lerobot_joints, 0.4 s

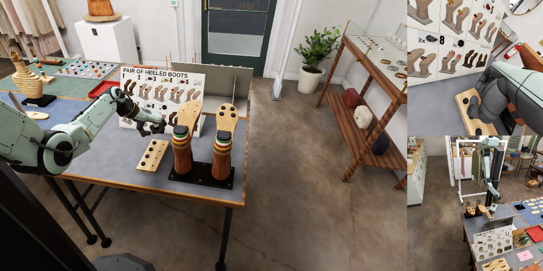R joints -105 18 68 -33 -68 65, 19 586 70, 1 0 -100, 67 74 0, 9, tips 22 36 129, 23 77 131, 8 52 90, -13 49 79. Torso joints 800. Base. Camera 500 -42 714, -27 71 -65, 93 36 1
{"j1.pos": -105.1, "j2.pos": 18.1, "j3.pos": 68.1, "j4.pos": -33.4, "j5.pos": -68.2, "j6.pos": 65.0, "grip.pos": 8, "thumb_x.pos": 22.5, "thumb_y.pos": 36.1, "thumb_z.pos": 128.9, "index_x.pos": 23.4, "index_y.pos": 77.0, "index_z.pos": 130.6, "middle_x.pos": 8.2, "middle_y.pos": 52.3, "middle_z.pos": 89.8, "ring_x.pos": -13.2, "ring_y.pos": 48.5, "ring_z.pos": 79.4, "t1.pos": 799.6, "forward.pos": 0.0, "left.pos": 0.0, "turn_left.pos": 0.0}

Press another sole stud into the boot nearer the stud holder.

{"j1.pos": -105.2, "j2.pos": 18.7, "j3.pos": 64.1, "j4.pos": -34.3, "j5.pos": -65.0, "j6.pos": 67.5, "grip.pos": 8, "thumb_x.pos": 22.5, "thumb_y.pos": 35.2, "thumb_z.pos": 129.0, "index_x.pos": 23.4, "index_y.pos": 76.2, "index_z.pos": 131.0, "middle_x.pos": 8.1, "middle_y.pos": 52.4, "middle_z.pos": 90.0, "ring_x.pos": -13.3, "ring_y.pos": 48.5, "ring_z.pos": 79.5, "t1.pos": 799.6, "forward.pos": -0.1, "left.pos": 0.0, "turn_left.pos": 0.0}
